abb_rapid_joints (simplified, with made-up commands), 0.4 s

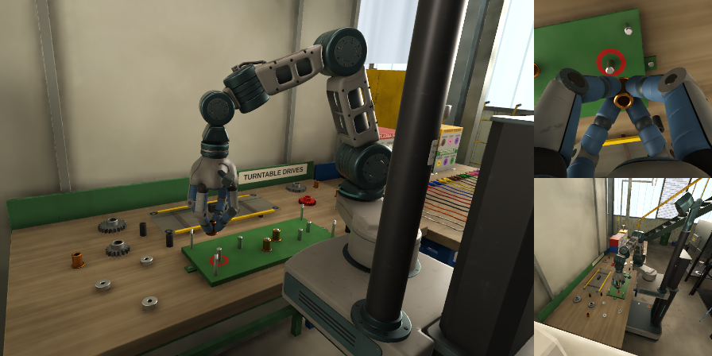R joints 31 -100 15 108 -1 56 34, 334 259 115, 0 3 -100, 82 58 2, 14, tips 0 -16 157, 17 0 157, 0 17 157, -16 0 157. Torso joints 586. Base. Camera -292 566 443, 77 -56 -30, -57 -82 6
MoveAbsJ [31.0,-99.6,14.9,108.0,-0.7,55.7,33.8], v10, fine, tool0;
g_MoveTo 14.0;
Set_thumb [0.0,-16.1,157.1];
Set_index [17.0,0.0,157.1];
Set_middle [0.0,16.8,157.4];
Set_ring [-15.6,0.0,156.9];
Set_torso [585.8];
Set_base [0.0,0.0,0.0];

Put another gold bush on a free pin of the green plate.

MoveAbsJ [32.8,-101.0,12.6,110.9,-1.1,55.4,34.1], v50, fine, tool0;
g_MoveTo 0.2;
Set_thumb [0.0,-4.6,151.5];
Set_index [-0.2,0.0,147.8];
Set_middle [1.0,-2.1,147.4];
Set_ring [0.4,0.0,147.9];
Set_base [0.3,0.0,0.0];
